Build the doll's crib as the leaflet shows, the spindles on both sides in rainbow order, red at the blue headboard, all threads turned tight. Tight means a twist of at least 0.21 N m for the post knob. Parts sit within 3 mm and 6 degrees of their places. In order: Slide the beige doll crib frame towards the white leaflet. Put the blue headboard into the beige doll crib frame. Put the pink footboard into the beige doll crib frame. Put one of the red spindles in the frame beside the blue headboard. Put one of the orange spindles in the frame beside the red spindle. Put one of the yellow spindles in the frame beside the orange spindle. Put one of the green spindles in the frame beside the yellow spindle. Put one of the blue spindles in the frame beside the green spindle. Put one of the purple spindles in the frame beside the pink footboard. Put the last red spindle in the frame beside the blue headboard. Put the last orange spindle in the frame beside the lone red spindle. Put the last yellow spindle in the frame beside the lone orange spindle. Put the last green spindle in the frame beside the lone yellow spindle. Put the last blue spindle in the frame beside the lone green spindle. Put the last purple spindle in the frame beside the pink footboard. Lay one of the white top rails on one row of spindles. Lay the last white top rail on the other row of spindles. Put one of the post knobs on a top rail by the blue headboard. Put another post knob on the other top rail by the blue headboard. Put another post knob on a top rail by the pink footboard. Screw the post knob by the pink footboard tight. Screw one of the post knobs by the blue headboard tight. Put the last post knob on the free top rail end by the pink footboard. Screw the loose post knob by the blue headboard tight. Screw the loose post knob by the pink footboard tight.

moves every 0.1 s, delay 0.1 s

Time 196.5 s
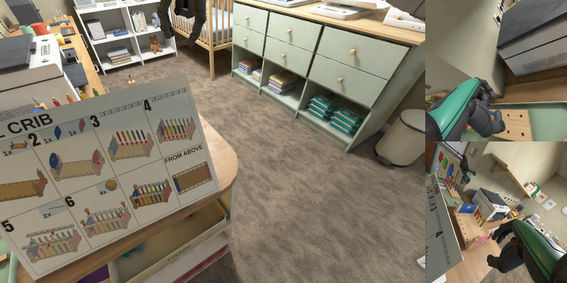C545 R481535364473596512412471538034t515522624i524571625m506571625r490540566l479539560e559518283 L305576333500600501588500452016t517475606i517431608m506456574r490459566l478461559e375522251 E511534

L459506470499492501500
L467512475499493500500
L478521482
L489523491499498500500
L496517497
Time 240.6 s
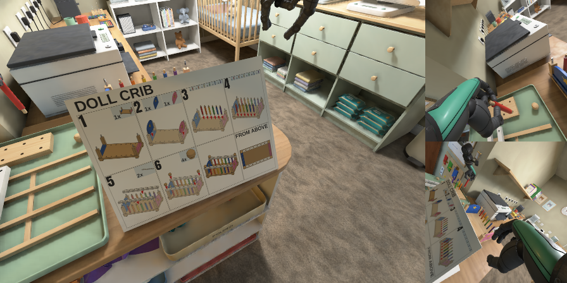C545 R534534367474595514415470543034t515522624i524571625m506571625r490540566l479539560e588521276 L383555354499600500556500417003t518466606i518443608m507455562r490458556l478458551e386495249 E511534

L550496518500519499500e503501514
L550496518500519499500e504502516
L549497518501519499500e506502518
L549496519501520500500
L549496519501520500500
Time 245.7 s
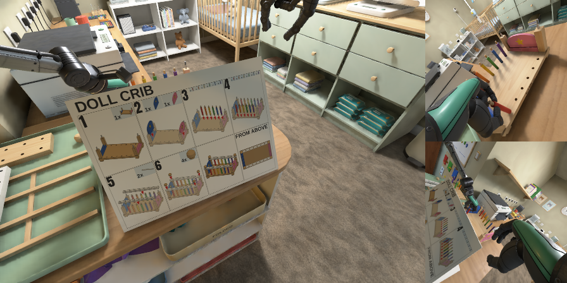C545 R534534367473595514415470543034t515522624i524571625m506571625r490540566l479539560e588522276 L432593372500600500492500400004t517467606i518441608m507455562r490457556l478458551e399503280 E511534

Lt500503500i499497500
Lt500508501i499491500m500501504r500502503l500502503
Lt500505501i499492500m500501506r500503504l500501503
Lt500503500m500500506r500501506l501502505
Lm500500506r500500504l501500503
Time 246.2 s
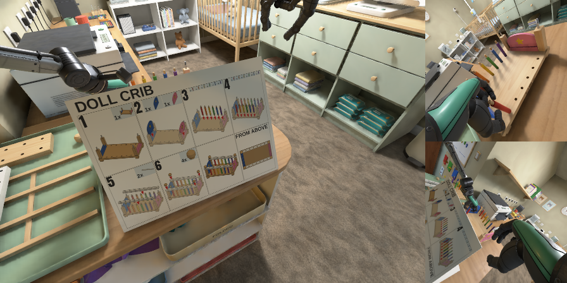C545 R534534367474595514415470543034t515522624i524571625m506571625r490540566l479539560e588521276 L431593372500600500492500400016t517475607i517432608m507456567r490460559l478459554e399503280 E511534

Lm499500506r500500502l500500503
Lr500500502l500500502
Lm500500502r500500502
Lr500500502l500500501
L500487500r500500502l501500501
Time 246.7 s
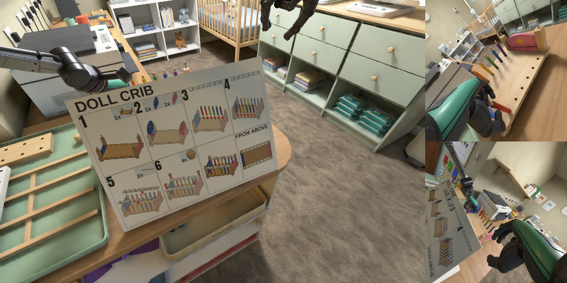C545 R534534367474595514415470543034t515522624i524571625m506571625r490540566l479539560e588521276 L432593372500600500492500400016t517475607i517431608m506456574r490459564l478460558e399503280 E511534

L500465500
L496448499500499500500
L489445496500496500500l500501501e491487479
L477458493500491499500e491489479
L463477490499485499500
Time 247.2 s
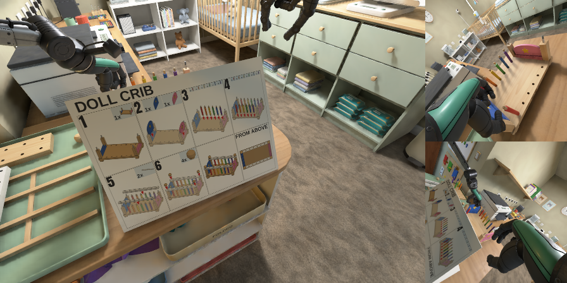C545 R534534367473595514415470543034t515522624i524571625m506571625r490540566l479539560e588522276 L427572372500600501498501400016t517475607i517431608m506456574r490460566l479461559e395498272 E511534

L452494488499482500500
L448501488499480500500
L448503487499480500500
L449503487500480500500e494497486
L449503487500480501500
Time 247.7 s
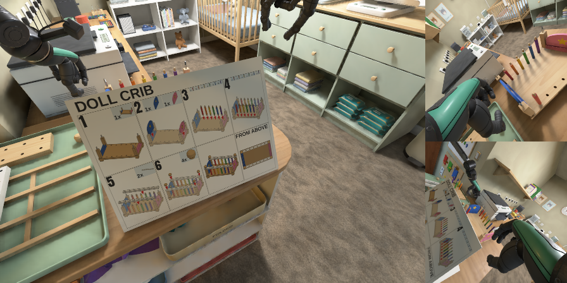C545 R534534367473595514415470543034t515522624i524571625m506571625r490540566l479539560e588521276 L405571366501600500527500404016t517475607i517431608m506456574r490460566l478461559e389498262 E511534

L449503488500480501500
L448503488499480501500
L448504488499480500500
L448503488500480500500e498500496
L449503487500480500500e500499498
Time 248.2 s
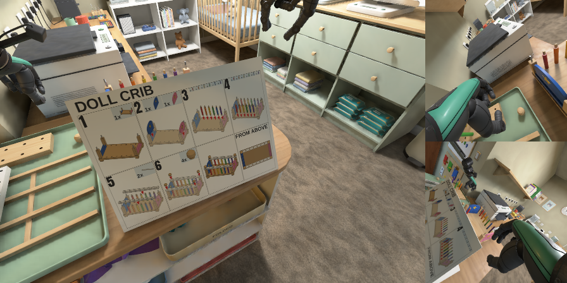C545 R534534367473595514415470543034t515522624i524571625m506571625r490540566l479539560e588522276 L380572360501600500558500419016t517475607i517431608m506456574r490460566l478461559e387498258 E511534

L449502487500480501500
L449502488499480501500
L449502488499480501500
L449503487500480500500
L449503487500480500500e498509508
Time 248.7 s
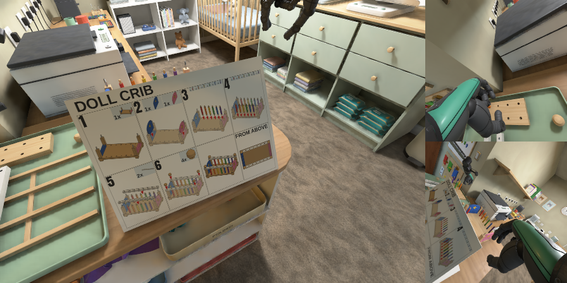C545 R534534367473595514415470543034t515522624i524571625m506571625r490540566l479539560e588521276 L354573354500600500583500444017t517475607i517431608m506456574r490460566l478461559e386501259 E511534

L449503487500480500500e499510511
L450504488500480501500e500512514
L451506488500481501500
L458511489500484501500
L470520492500488501500
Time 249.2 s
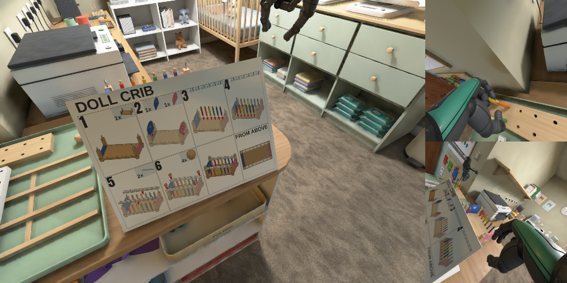C545 R534534367473595514415470543034t515522624i524571625m506571625r490540566l479539560e588522276 L329576348501600500597499475017t517475607i517431608m506456574r490460566l478461559e385509265 E511534

L484522496500493501500
L494518499
L499510500
hold
L501501500
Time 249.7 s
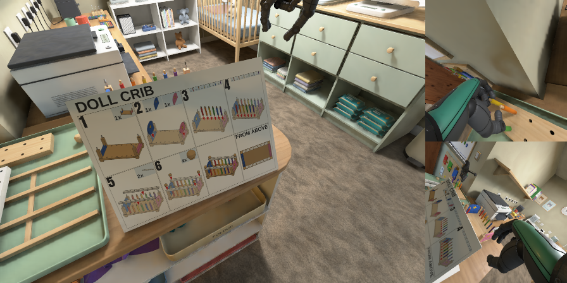C545 R534534367474595514415470543034t515522624i524571625m506571625r490540566l479539560e588522276 L323585347500600500599500483017t517475607i517431608m506456574r490460566l478461559e385513268 E511534

hold
L500500500
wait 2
L501508500
L502516501
L502521501
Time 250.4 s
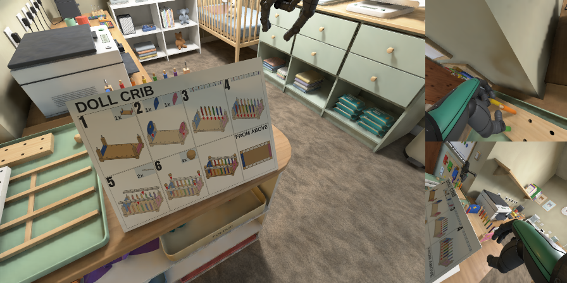C545 R534534367473595514415470543034t515522624i524571625m506571625r490540566l479539560e588522276 L323587347500600500599500483017t517475607i517431608m506456574r490460566l478461559e385515269 E511534

L501518501
L500514500
L499508499
L500504500
L500501500
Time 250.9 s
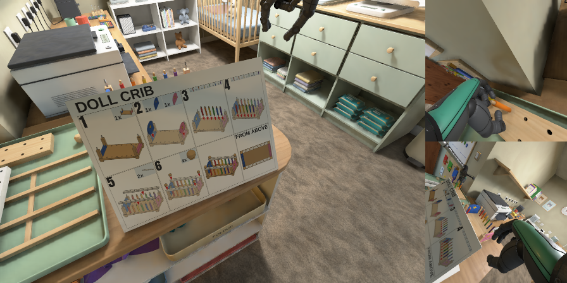C545 R534534367474595514415470543034t515522624i524571625m506571625r490540566l479539560e588522276 L323594347500600500599500483017t517475607i517431608m506456574r490460566l478461559e385517271 E511534

hold
hold
L501499501
L502499502
hold
hold
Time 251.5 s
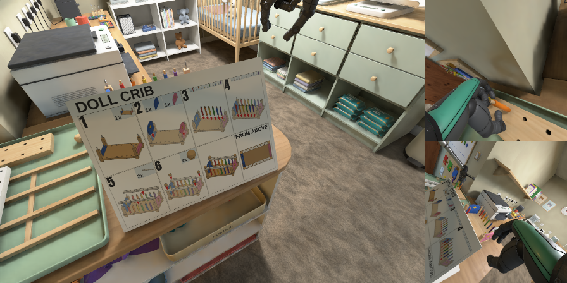C545 R534534367474595514415470543034t515522624i524571625m506571625r490540566l479539560e588522276 L324594348500600500599500483017t517475607i517431608m506456574r490460566l478461559e385517271 E511534

L500500500
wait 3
Lt500495500i500505500
hold
Li500505500
Lt500498500i500505500
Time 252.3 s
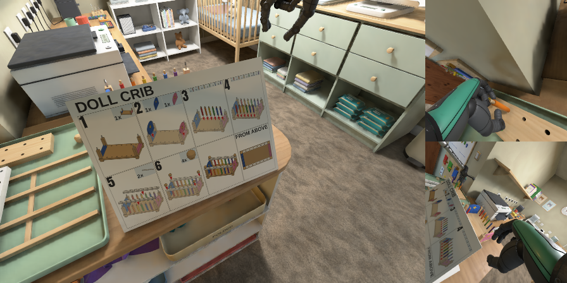C545 R534534367474595514415470543034t515522624i524571625m506571625r490540566l479539560e588522276 L324594348500600500599500483010t517471607i517435608m506456574r490460566l478461559e385517271 E511534

Li501505500
Lt500498500i501505500
Lt500497500i501505500
Lt500496500i500505500
Lt500500499i500501499
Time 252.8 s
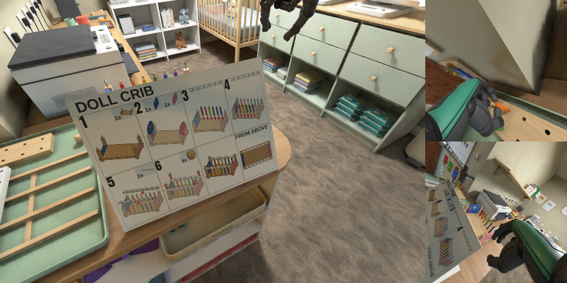C545 R534534367474595514415470543034t515522624i524571625m506571625r490540566l479539560e588522276 L324594348500600500599500483004t517468607i519442608m506456574r490460566l478461559e385517271 E511534

Lt501499498i501503498
Lt501496497i501505496m500500497r500500497l501500497
hold
Lt500495498i501506497m500500497r500500497
Lm500500497r500500497l501499497
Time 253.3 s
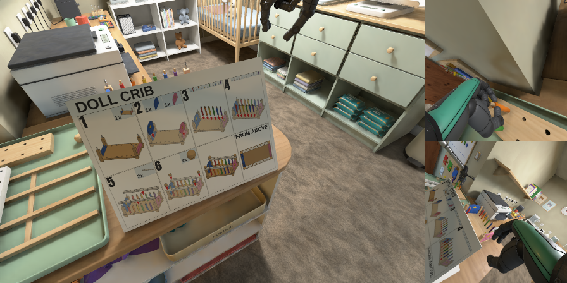C545 R534534367474595514415470543034t515522624i524571625m506571625r490540566l479539560e588522276 L324595348500600500599500483003t518467606i518442608m507456571r490460563l479461557e385517271 E511534

Lm500500497
Lm500500497r500500497l500500498
Lm500500497r500499497l500500498
L500499500
L500495500m500500497r500499498l500499498
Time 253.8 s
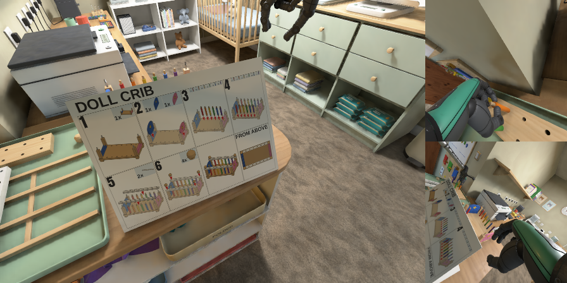C545 R534534367474595514415470543034t515522624i524571625m506571625r490540566l479539560e588522276 L324594348500600500599500483002t518467606i519442608m507456566r490459559l479460553e385517271 E511534

L500490500
L500482499m500499498r500499498
L501473499e501488495
L501460499m500499499r499499499l500499499e502483494
L501449500e503481493
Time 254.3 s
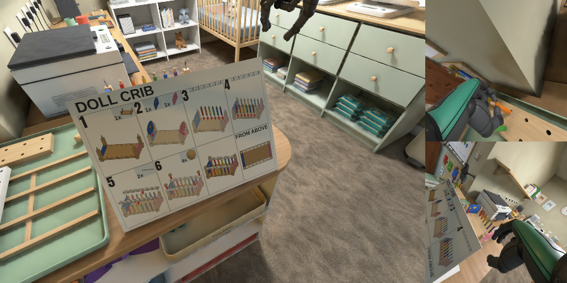C545 R534534367474595514415470543034t515522624i524571625m506571625r490540566l479539560e588522276 L324586348500600500598500483003t518466606i519442608m507455563r490458556l478459552e385513269 E511534

L504442500500501500500e503479492
L510445501500503499500e504480492
L525456506500508500500
L540470510499512500500
L551483513499516500500
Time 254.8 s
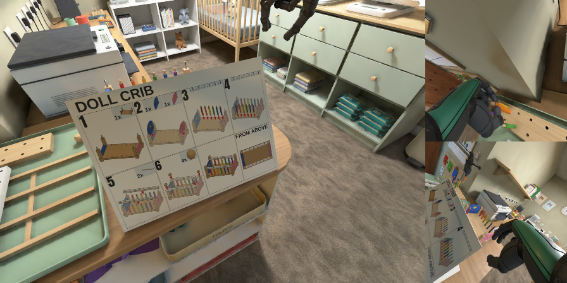C545 R534534367474595514415470543034t515522624i524571625m506571625r490540566l479539560e588521276 L333560350500600500596500473003t518466606i519442608m507455563r490458556l478458551e387502263 E511534

L555491513500517500500
L556496514500518499500e505485489
L556496514500518499500
L557496514500518499500
L558496514500518500500
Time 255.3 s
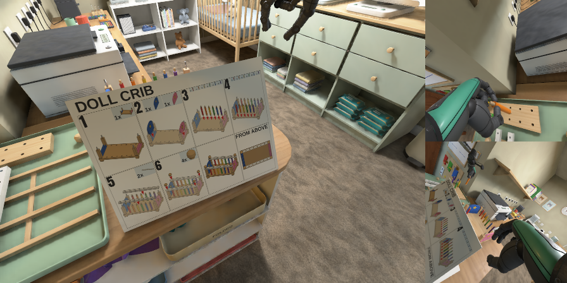C545 R534534367474595514415470543034t515522624i524571625m506571625r490540566l479539560e588521276 L358557356500600500586500448003t518466606i519442608m507455563r490458556l478458551e389495259 E511534

L557496514500518500500
L557497514500518499500e507493503
L557496514500518499500
L557496513500518499500t499497499i501507496r500499500
L556496513500518500500
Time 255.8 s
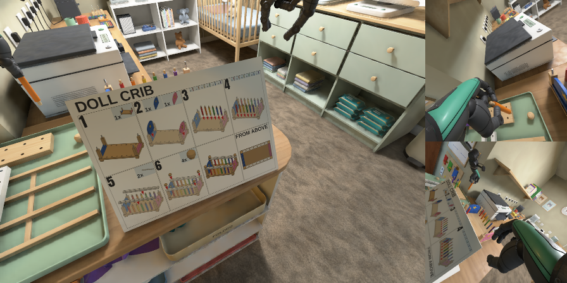C545 R534534367474595514415470543034t515522624i524571625m506571625r490540566l479539560e588521276 L386555363499600500566500424003t518466606i519442608m507455563r490458556l478458551e393492260 E511534

L556496513500517500500
L556496514500517499500
L557496514501518499500e513495514
L556496513501518499500e513497515
L557497513501518499500e509504517
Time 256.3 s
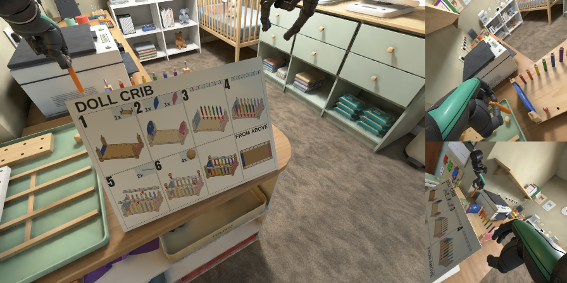C545 R534534367474595514415470543034t515522624i524571625m506571625r490540566l479539560e588521276 L415554370499600500540500408003t517466606i518442608m507455563r490457556l478458551e399490267 E511534

L555501513500517500500e509508520
L551509513500516500500e509511522
L539526510500512499500e505515521
L525542506501508499500
L511552503501504499500
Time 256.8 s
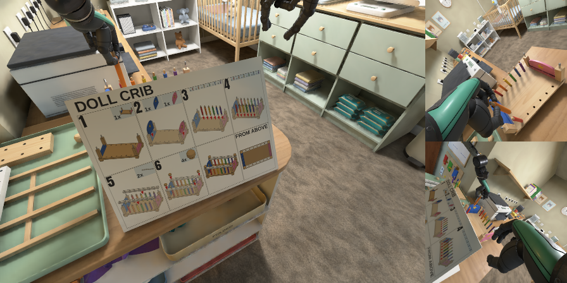C545 R534534367474595514415470543034t515522624i524571625m506571625r490540566l479539560e588521276 L439560375499600499514499401003t517466606i518442608m507455563r490457556l478458551e403495278 E511534

L503552501
L499547500e497519512
L499537500500500500500e496518510
L499525500t499498499e497514507
L499514499t500500499i501505497l500500501e500506504
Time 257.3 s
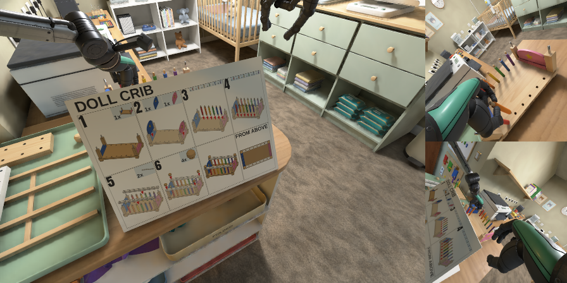C545 R534534367474595514415470543034t515522624i524571625m506571625r490540566l479539560e588521276 L441584376500600500512500401003t517466606i518442608m507455563r490457556l478458551e403503283 E511534

L500507499i501504498m500501502r500501502l501501502
L500503500m500501503
L500501500t500499500m500501503r500501502l501501502
Lm500500502r500501502
R500500500
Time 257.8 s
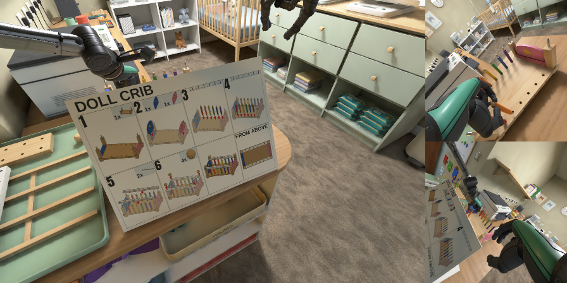C545 R534534367473595514415470543034t515522624i524571625m506571625r490540566l479539560e588521276 L441586376500600500512500401003t517467606i519443608m507456566r490458559l479460553e403503284 E511534

hold
hold
L500502501i501505497
L500503502r500500499
L501503502
Lt499498499m500500499r500499499
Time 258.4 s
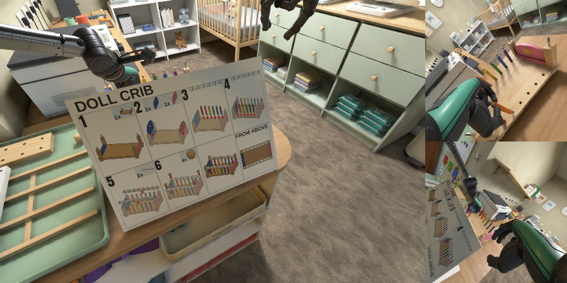C545 R534534367474595514415470543034t515522624i524571625m506571625r490540566l479539560e588521276 L441587376500600500512500401003t517467607i519443608m507456567r490459559l479460554e403503284 E511534

L500500501l500499499
hold
Lt500498499r500500499
hold
hold
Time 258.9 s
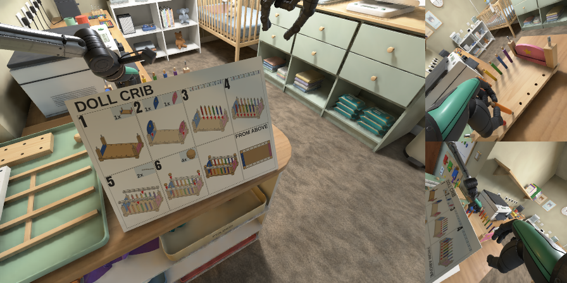C545 R534534367474595514415470543034t515522624i524571625m506571625r490540566l479539560e588521276 L441587377500600500512500401003t517467606i519443608m507456566r490458558l478459553e404504285 E511534

L500499499501500499500
L500500498502500499500
L499501498502500499500
L499503498
L500504499501500500500
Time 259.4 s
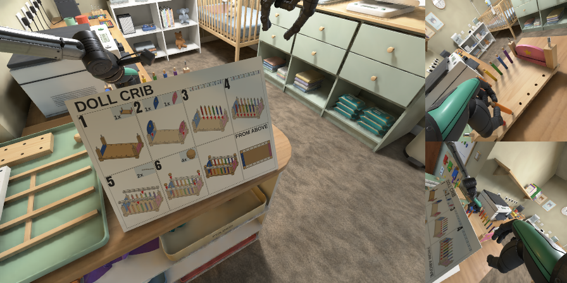C545 R534534367473595514415470543034t515522624i524571625m506571625r490540566l479539560e588521276 L440587376501600502512502401003t517467606i519443608m507456566r490458558l478459553e402504284 E511534

L500505500
L500504500
L500504500
hold
L500501500
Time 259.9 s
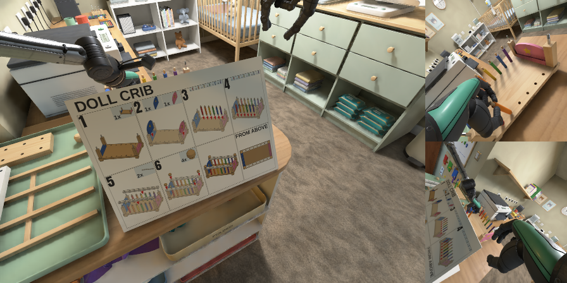C545 R534534367474595514415470543034t515522624i524571625m506571625r490540566l479539560e588521276 L441590376501600503512503401003t517467606i519443608m507456566r490458558l478459553e403504285 E511534

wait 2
L500502499
L500505499
L500506499
L500505500
L500503500
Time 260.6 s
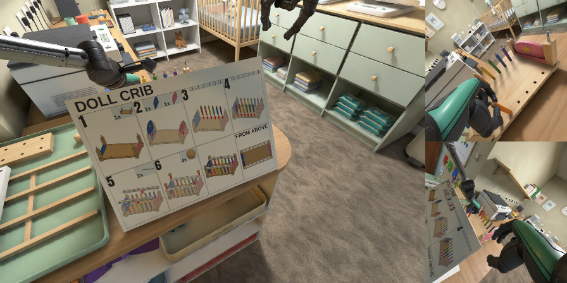C545 R534534367474595514415470543034t515522624i524571625m506571625r490540566l479539560e588521276 L441592376501600503512503401003t517467606i519443608m507456566r490458558l478459553e403505285 E511534

L500502500
Lt501498499m500500499
L500503500t501497499i501506497m500499498r500499499l500500499
Lt501496498r500499498
Lt500496498i501507497m500500498
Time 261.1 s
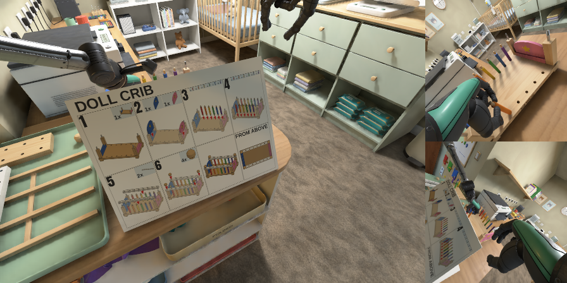C545 R534534367473595514415470543034t515522624i524571625m506571625r490540566l479539560e588521276 L441592376501600503512503401003t518467607i519443608m507455564r490457557l478459552e403505285 E511534

Lm500500499l500499499
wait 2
Lt500498499i500503498
Lt501500500i500500501l500501500
Lt500501500i500499500
Lt500502500i500498500
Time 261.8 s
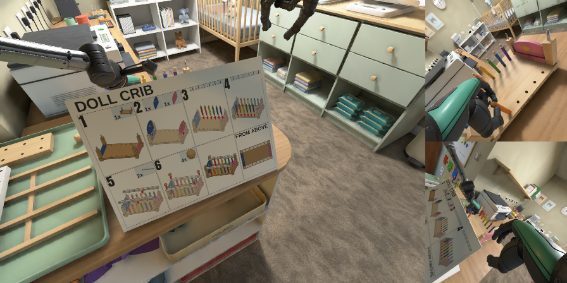C545 R534534367473595514415470543034t515522624i524571625m506571625r490540566l479539560e588521276 L441592376501600503512503401004t518467607i519442609m507455563r490457556l478459551e403505285 E511534

Lt500503501i500498500
Lt500504501i500497500
L500499500t499508500i499491500m500501504r500501504l501500501
Lt499505499i498491499m500500506l501501505
Lm500500506r500503505l501501504
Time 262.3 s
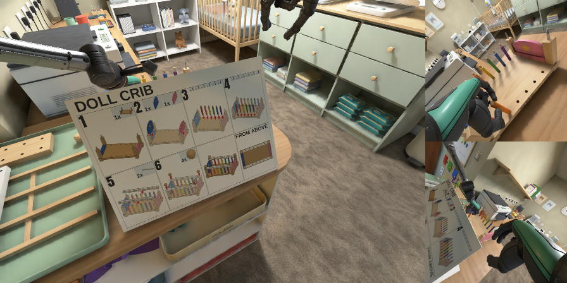C545 R534534367474595514415470543034t515522624i524571625m506571625r490540566l479539560e588521276 L441593376501600503512503401016t517475607i518433608m507456567r490458559l478459553e403505285 E511534

Lm500500506r500502504
Lm500501505r500502503l501502503
Lr500500502
L500499499r500500502l500501502
Lm500500501l500500501
